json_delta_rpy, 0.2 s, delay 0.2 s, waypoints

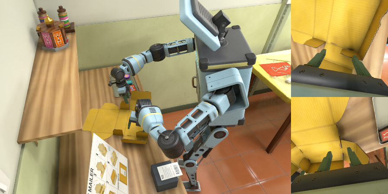R 525 -39 103, -25 7 -97, 3 -100 -8, 48. L 431 199 90, 22 -1 -98, -98 -1 -22, 83. Base. Camera 297 1010 1095, 7 -74 -67, -100 -9 0

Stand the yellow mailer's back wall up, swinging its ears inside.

{"right": {"position": {"x": 32.6, "y": -4.9, "z": 2.0}, "rotation": {"roll": 2.7, "pitch": -6.8, "yaw": -2.2}}, "left": {"position": {"x": -0.9, "y": 0.2, "z": -9.8}, "rotation": {"roll": 0.2, "pitch": -1.0, "yaw": 0.6}}, "base": {"forward": -0.3, "left": 0.0, "turn_left": 0.0}}
